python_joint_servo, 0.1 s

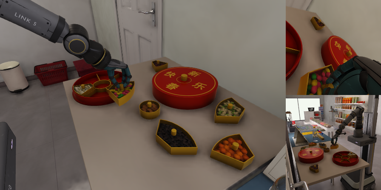R joints -57 28 -46 111 45 12 -22, 534 134 953, 5 1 -100, 100 5 5, 7, tips 13 30 104, 17 49 105, 4 50 105. Torso joints 568. Base. Camera 331 -374 1254, 42 73 -54, 85 -52 -5
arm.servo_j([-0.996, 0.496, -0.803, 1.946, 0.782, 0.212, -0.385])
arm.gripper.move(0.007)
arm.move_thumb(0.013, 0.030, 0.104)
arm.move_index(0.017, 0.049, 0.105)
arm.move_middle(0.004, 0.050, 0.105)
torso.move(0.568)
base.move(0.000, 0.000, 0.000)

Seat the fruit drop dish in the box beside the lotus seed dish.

arm.servo_j([-1.403, 0.858, -1.212, 1.838, 0.720, 0.437, 0.251])
arm.gripper.move(0.000)
arm.move_thumb(0.014, 0.043, 0.099)
arm.move_index(0.017, 0.040, 0.102)
arm.move_middle(0.004, 0.046, 0.103)
